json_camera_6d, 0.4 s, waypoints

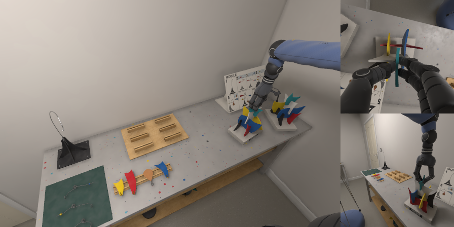R 534 -41 1031, -2 75 66, -84 34 -41, 0, tips 0 -12 176, 15 10 178, -15 10 177. Base. Head -15 43. Camera 920, -1 -73 -69
{"arm": {"position": [0.534, -0.041, 1.031], "rotation": [0.535, 0.564, -0.629, -0.845, 0.341, -0.413], "gripper": 0.000, "thumb": [0.000, -0.012, 0.176], "index": [0.015, 0.010, 0.178], "middle": [-0.015, 0.010, 0.177]}, "base": [0.000, 0.000, 0.000], "head": [-0.261, 0.751]}

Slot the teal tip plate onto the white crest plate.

{"arm": {"position": [0.534, -0.033, 1.038], "rotation": [0.535, 0.570, -0.623, -0.845, 0.345, -0.410], "gripper": 0.000, "thumb": [0.000, 0.010, 0.164], "index": [0.015, -0.009, 0.169], "middle": [-0.015, -0.006, 0.169]}, "base": [0.000, 0.000, 0.000], "head": [-0.254, 0.753]}
